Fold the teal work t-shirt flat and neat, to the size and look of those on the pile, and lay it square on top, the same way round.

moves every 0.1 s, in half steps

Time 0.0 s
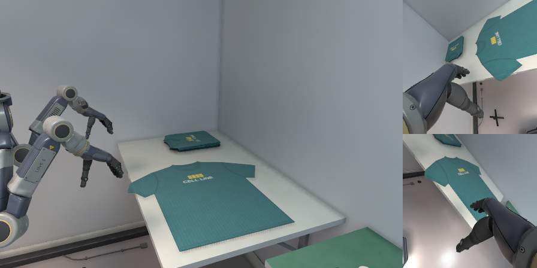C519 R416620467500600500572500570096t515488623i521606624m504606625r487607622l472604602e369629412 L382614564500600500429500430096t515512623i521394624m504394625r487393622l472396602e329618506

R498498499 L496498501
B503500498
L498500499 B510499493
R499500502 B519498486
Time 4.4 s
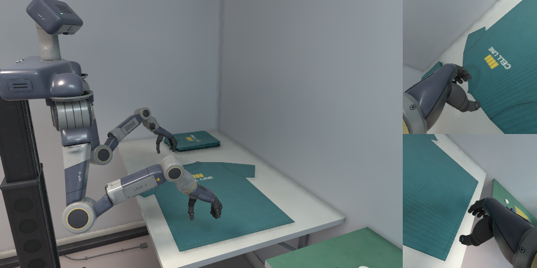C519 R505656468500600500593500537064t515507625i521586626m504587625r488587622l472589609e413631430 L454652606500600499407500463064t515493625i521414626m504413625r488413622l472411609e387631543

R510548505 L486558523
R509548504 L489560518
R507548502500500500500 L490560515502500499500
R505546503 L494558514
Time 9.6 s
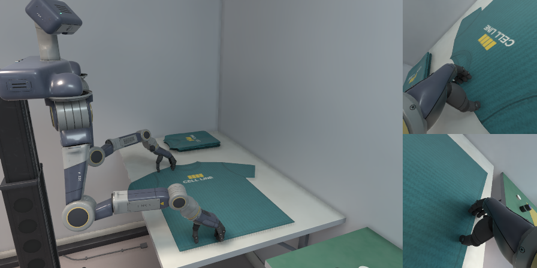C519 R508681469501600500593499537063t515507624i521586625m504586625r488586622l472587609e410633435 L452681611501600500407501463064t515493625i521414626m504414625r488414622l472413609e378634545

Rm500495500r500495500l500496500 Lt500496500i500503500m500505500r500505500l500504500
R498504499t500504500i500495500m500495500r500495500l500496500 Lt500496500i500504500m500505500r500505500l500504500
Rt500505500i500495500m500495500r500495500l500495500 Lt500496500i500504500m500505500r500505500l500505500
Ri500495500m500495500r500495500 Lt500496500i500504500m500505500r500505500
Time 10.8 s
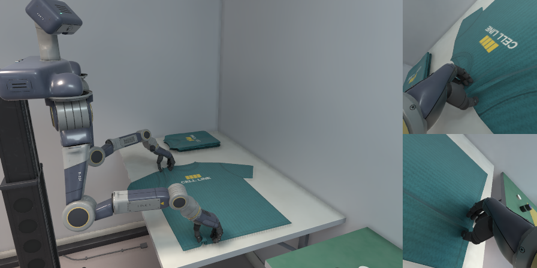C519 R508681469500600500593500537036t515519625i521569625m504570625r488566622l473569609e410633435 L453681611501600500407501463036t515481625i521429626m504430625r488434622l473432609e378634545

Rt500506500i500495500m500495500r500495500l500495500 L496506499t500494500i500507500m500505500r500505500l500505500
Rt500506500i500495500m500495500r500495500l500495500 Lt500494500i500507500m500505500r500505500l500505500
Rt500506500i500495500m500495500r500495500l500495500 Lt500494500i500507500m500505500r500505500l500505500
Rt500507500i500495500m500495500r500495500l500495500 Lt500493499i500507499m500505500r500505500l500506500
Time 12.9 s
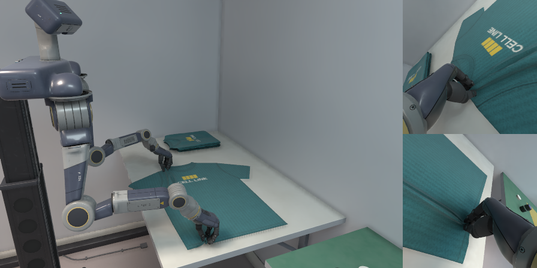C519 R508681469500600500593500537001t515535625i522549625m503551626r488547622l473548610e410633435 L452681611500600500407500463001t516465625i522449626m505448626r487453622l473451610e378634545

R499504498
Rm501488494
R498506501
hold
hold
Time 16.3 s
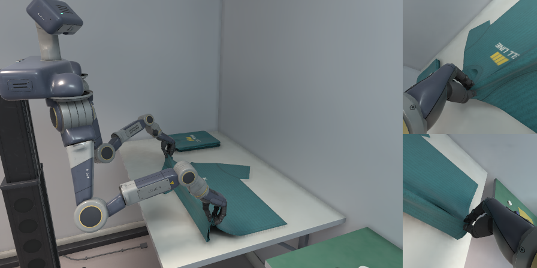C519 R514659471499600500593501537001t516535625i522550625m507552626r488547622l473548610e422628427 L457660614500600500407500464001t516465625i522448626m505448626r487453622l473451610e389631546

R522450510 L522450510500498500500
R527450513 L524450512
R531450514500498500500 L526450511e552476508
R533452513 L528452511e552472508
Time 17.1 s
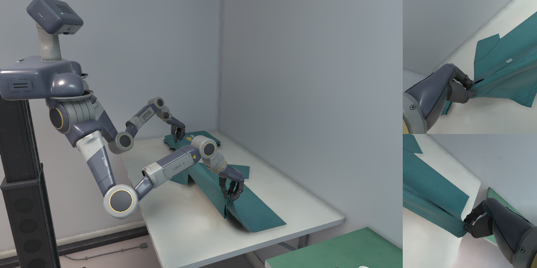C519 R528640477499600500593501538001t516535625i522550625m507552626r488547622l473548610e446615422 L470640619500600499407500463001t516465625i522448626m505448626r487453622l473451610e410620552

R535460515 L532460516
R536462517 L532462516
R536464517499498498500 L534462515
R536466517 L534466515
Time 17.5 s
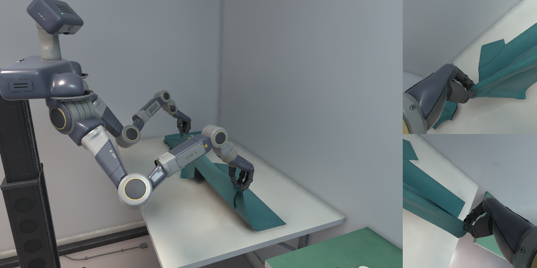C519 R538631481499600500592501538001t516535625i522550625m507552626r488547622l473548610e455608425 L479631622500600500407500462001t516465625i522448626m505448626r487453622l473451610e417613556

R536466517 L534468515
R536468517e537462514 L534470515
R535472515 L534470515
R533474513 L531474514500498500500
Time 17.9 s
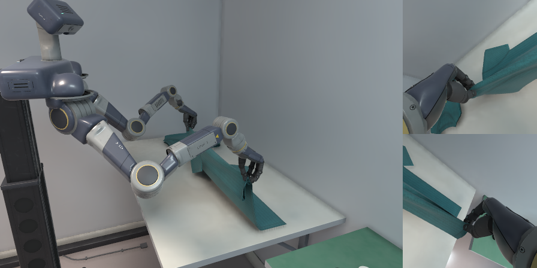C519 R546625485499600500592501539001t516535625i522550625m507552626r488547622l473548610e463600428 L487624626500600500407500462002t516465625i522448626m505448626r487453622l473451610e423606560

R531476514 L529476514
R529478514 L529478513
R529480513500498500500 L527480513
R526484511 L524484512
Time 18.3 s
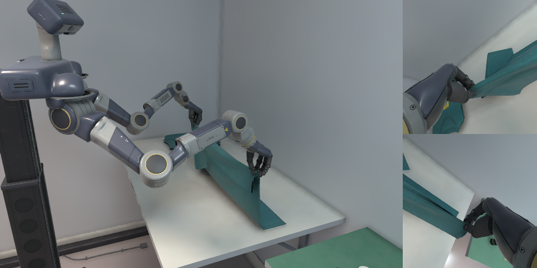C519 R554621487499600500592501539000t516535625i522550626m507552626r488547622l473548610e469594433 L493620629499600500408499461002t516465625i522449626m505448626r487453622l473451610e426600564

R520486511 L519486509
R510492505 L510490505
hold
hold
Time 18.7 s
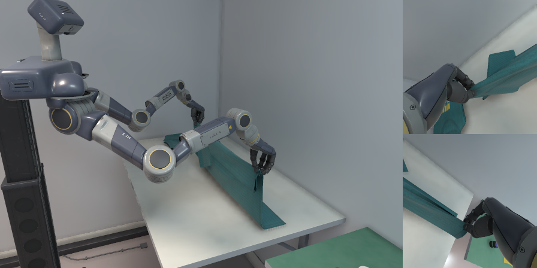C519 R556619489499600500592501539000t516535625i522550626m507552626r488547622l473548610e471591435 L496619630499600500408500461002t516465625i522448626m505448626r487453622l473451610e428597566

R496496499
hold
hold
hold
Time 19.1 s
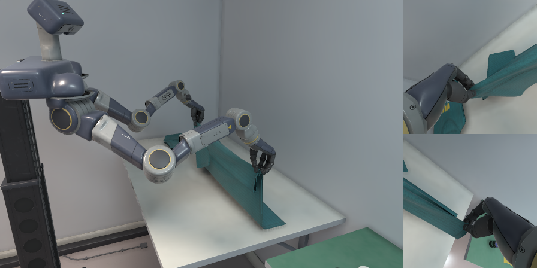C519 R556619489499600500592501539000t516535625i522550626m507552626r488547622l473548610e471591435 L496619630500600500408500461002t516465625i522448626m505448626r487453622l473451610e428597566

L496500499
hold
hold
hold
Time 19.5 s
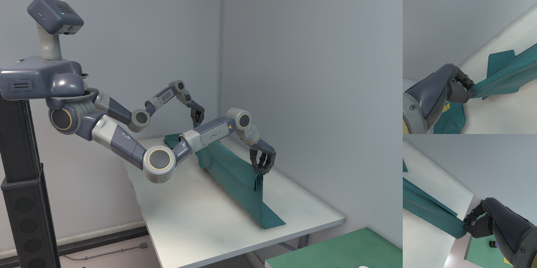C519 R556619489499600500592501539000t516535625i522550626m507552626r488547622l473548610e471591435 L496619630499600500408500461002t516465625i522448626m505448626r487453622l473451610e428598566

hold
hold
hold
hold
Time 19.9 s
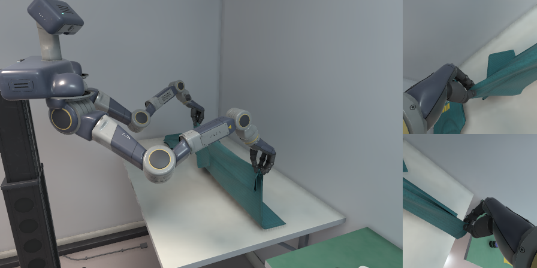C519 R556619489499600500592501539000t516535625i522550626m507552626r488547622l473548610e471591435 L496619630499600500408500461002t516465625i522448626m505448626r487453622l473451610e428598566

hold
hold
hold
hold
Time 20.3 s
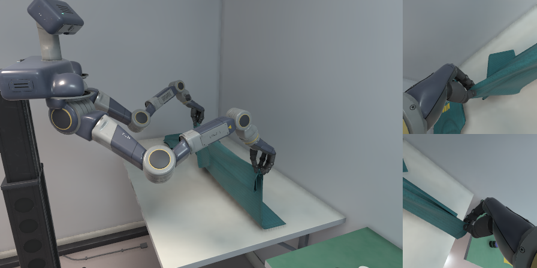C519 R556619489499600500592501539000t516535625i522550626m507552626r488547622l473548610e471591435 L496619630499600500408500461002t516465625i522448626m505448626r487453622l473451610e428598566

hold
hold
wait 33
R488502495501500498500 L487502498499500498500
R476506490 L475506493e496514485
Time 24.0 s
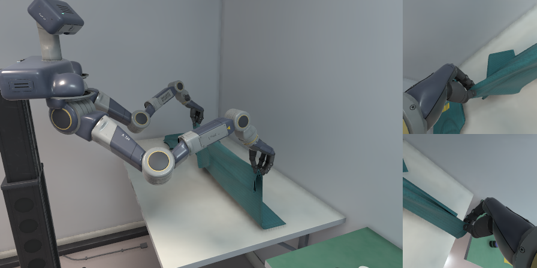C519 R555620488500600500592500539001t516535625i522550625m507552626r488547622l473548610e470592435 L494620629500600500408500461002t516464625i522448626m505448626r487453622l473451610e427598565

R469506488501500498500 L469508488501500498500
R467506487501500496500 L469508488501500496500
R467510487501500496500e477522478 L468510489501500496500
R467514487501500498500 L466514489501498498500
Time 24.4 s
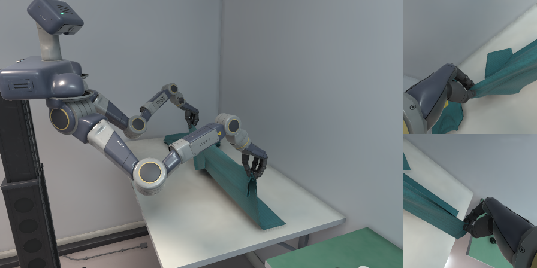C519 R548622485503600501592497539001t516535625i522550625m507552626r488547622l473548610e465598429 L488622627503600501408503461001t516464625i522448626m505448626r487453622l473451610e425604561

R467514487501500498500 L466518489501498498500
R465516487501500496500 L465520487501500496500
R465520487503500495500 L465520487503500495500
R465524487503500495500 L465522487502500493500
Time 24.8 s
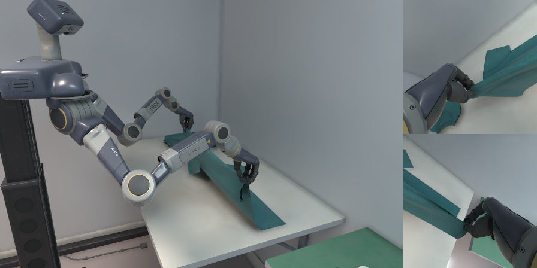C519 R541627482507600503592493539001t516535625i522550625m507552626r488547622l473548610e458605425 L481627624507600503408507461001t516464625i522448626m505448626r487453622l473451610e419611556

R467526487502500493500 L466528489502500493500
R467530487504500493500 L468532489502500493500
R467534487504500493500 L467534487502500493500
R467536487502500493500e448536492 L467536487504500493500
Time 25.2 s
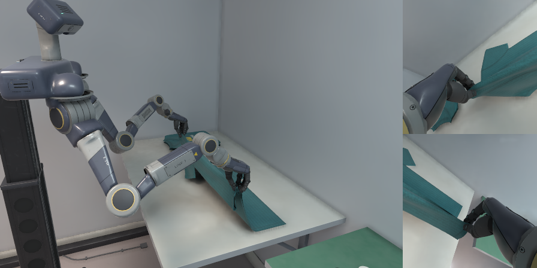C519 R535634479512599506591487538001t516535625i522550626m507552626r488547622l473548610e447614423 L474634621512599505409513461001t516464625i522448626m505448626r487453622l473451610e410619551

R467538487502500491500e446534495 L468540489504500493500
R467538487504500491500 L467540487502500491500
R465538487504500493500 L465540487502500491500
R465538487504500493500 L465538487504500491500
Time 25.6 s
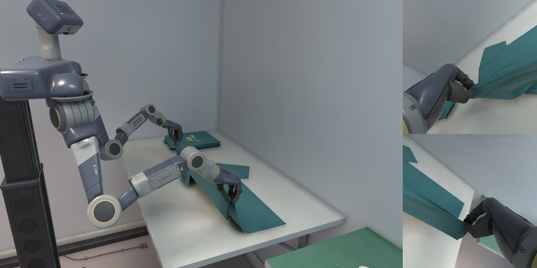C519 R528643477519598508590480538001t516535625i522550626m507552626r488547622l473548610e433623424 L468643618519598508410520461001t516464625i522448626m505448626r487453622l473451610e398627547

R465538487504500491500 L465538487504500491500m500511494
R465538485504500491500 L465538485504500491500e429524485
R465538485504500491500 L465538487505500490500
R465540487503500489500 L467540487505500490500
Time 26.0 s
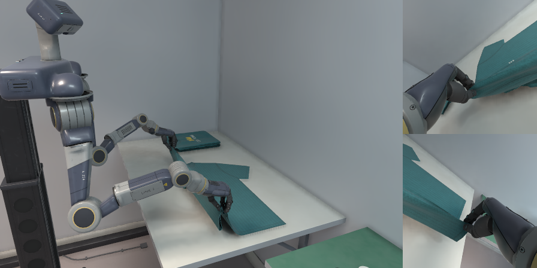C519 R521652473526596511588472537001t516535625i522550626m507552626r488547622l473548610e417631430 L461651615526596512412528462001t516464625i522448626m506448626r487453621l473451610e381633544

R465538487503500489500 L465538487503500489500
R467536487504498491500 L465538487503500489500
R467534487504498491500 L465536487504500491500
R467534487505500490500e453502641 L467534487504500491500
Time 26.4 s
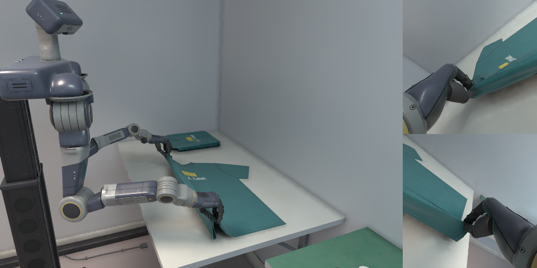C519 R514659471534593515586463536001t516535625i522550626m507552627r488547622l473548610e401635451 L454659612533593514414536463001t516464625i522448626m506447626r487453621l473451610e358635548

R467532487505500488500e467490622 L467534487505500488500
R464536490502498491500e471486581 L466534485505500488500
R465532485502500491500e474486553 L466530485503500489500
R466530483503500489500e475488534 L466528485504500491500
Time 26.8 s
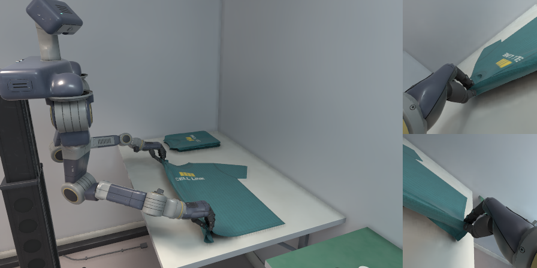C519 R507666468541589518582455535001t516535625i522550626m507552627r488547622l473548610e394632472 L447666610541590517418544464001t516464625i522448626m506447626r487453621l473451610e339631553

R468528484504500491500e477490521 L468528484505500490500
R468528484504500493500 L469526486504500491500
R469524486504500491500 L469522486504500491500
R469520486502500491500 L469522486504500493500
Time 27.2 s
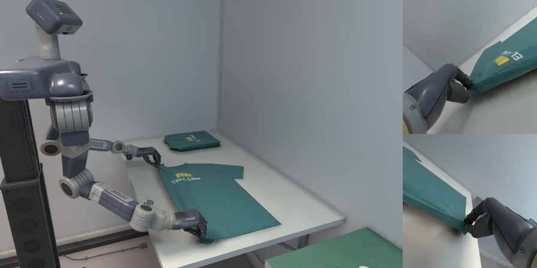C519 R501672465548586520579448533001t516536625i522550626m507552627r488547622l473548610e390630477 L440672607547586520421551466001t516463625i522448626m506447626r487453621l473451610e327625559

R469518488502500493500 L468518489502500493500
R471516486503500495500 L469514488502502493500
R471516486503500495500 L471514487503502495500
R473514487503498495500 L473512487503500495500
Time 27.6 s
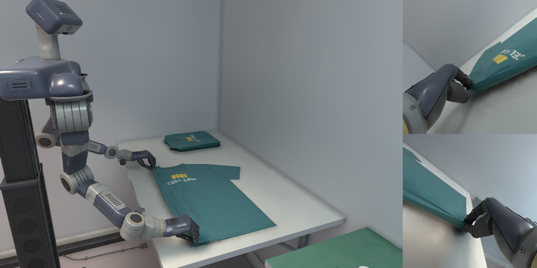C519 R494676463551583521577444532001t516536625i522550626m507552627r488547622l473548610e389628481 L434676604551583521423555467001t516463625i522448626m506447626r487453622l473451610e320618566

R476510488 L475510486503500495500
R478508490501500498500 L478508488501500496500
R488504493 L488504493
L495502497
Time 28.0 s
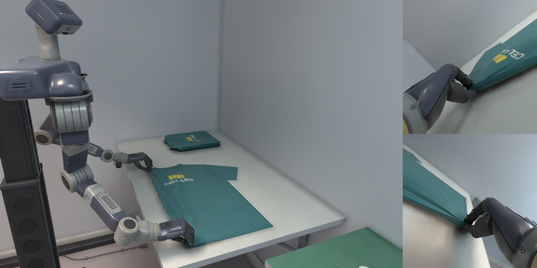C519 R491677461553582522575443532001t516536625i522550626m507552627r488547622l473548610e389627483 L431677603553582522425558467001t516463625i522448626m506447626r487453622l473451610e317615568

R499500498500500500500
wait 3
R499500498 L499498498
R499502496
L499498498
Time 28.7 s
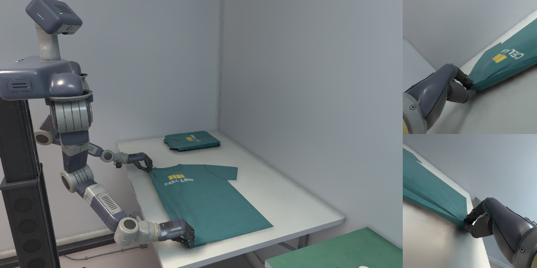C519 R491677461553582522575443532001t516536625i522550626m507552627r488547622l473548610e389628482 L431677602553582522425557467001t516463625i522448626m506447626r487453622l473451610e317615568

L499498498502500499500
hold
hold
hold
R499498498t503532485i497483492m498489494r500502500l499502500 Lt503468485i497519492m499509495r500498500l499498500
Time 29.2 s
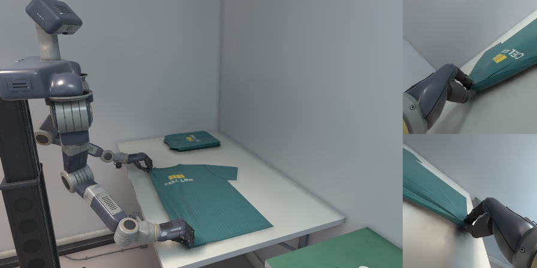C519 R491678461553582522575443532001t516536625i522550626m507552627r488547622l473548610e389628482 L431677602553582522425558468001t516463625i522448626m506447626r487453622l473451610e317615568

R499496498t501515494i498497498m498500497r500507500l497512501 Lt501485494i498502499m499499498r499489501l498490501
Rt499495499i499513500m498509498r499517500l499518501 L500496500t500506499i499489499m499486500r499485501l498483501
R498496499t499487500i500518499m500514499r500519501l501519500 Lt500514500i501484499m500488499r500484500l500483500
R495496497t499484501i500518499m500514500r500512500 L495496497t500517500i500487498m500486499r501490499l501490499
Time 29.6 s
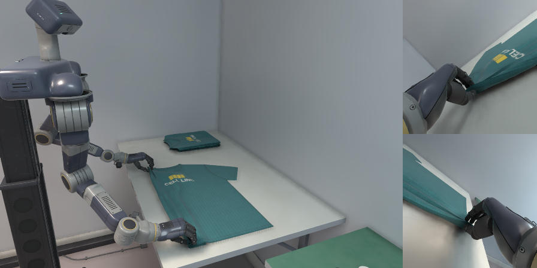C519 R491677461553582522575443532007t516536623i521558626m504558625r487559622l471563611e389627482 L431677603553582523425558468009t515464624i521441626m504438626r486440622l471438611e317615568

R493498498t500490501i500510500r500508499l501506499 L493496496t500510500i500491499m500493499r501491499l501494499
R490498495t500497500i500502500r500504499l500503499 L488496495t500503500i500497500m500497500l501495499
R487496489 L484496496r500497500
R483496484t500501500i500499500 L477496498t500499500
